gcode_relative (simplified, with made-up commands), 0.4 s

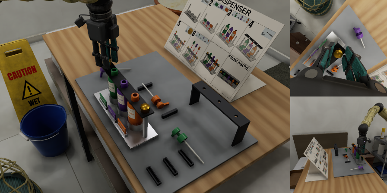R 684 21 158, 0 0 -100, 74 67 0, 33. Camera 592 -685 653, 22 69 -69, 95 -30 0

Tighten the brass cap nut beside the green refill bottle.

G91 G1 X-0.3 Y-0.5 Z-0.9 A-0.2 B0.3 C46.1 S33.3
